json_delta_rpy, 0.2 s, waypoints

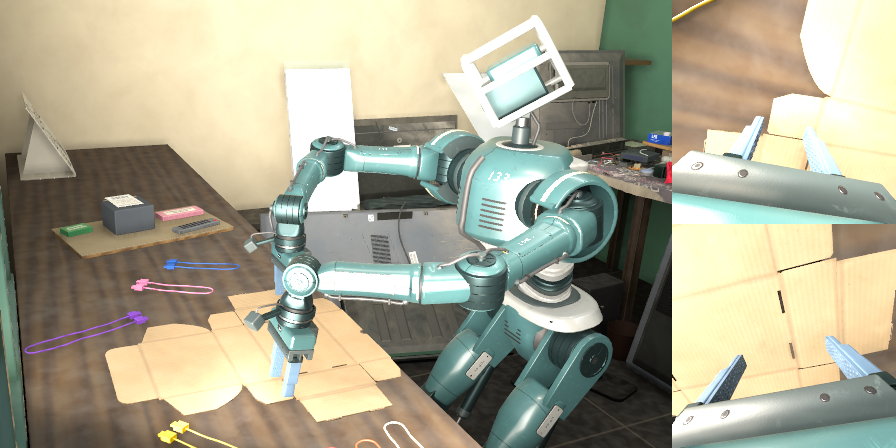R 518 -112 853, 0 0 -100, 2 -100 0, 110. L 635 171 833, 15 -7 -99, 0 -100 7, 55. Base. Camera 1025 1261 1516, -39 -87 -31, -92 40 3

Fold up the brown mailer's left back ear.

{"right": {"position": {"x": -0.1, "y": -0.2, "z": -44.4}, "rotation": {"roll": 0.1, "pitch": -0.1, "yaw": 0.2}}, "left": {"position": {"x": -1.3, "y": 0.1, "z": -21.8}, "rotation": {"roll": -0.2, "pitch": 0.0, "yaw": 0.0}}, "base": {"forward": -0.2, "left": -0.1, "turn_left": 0.0}}
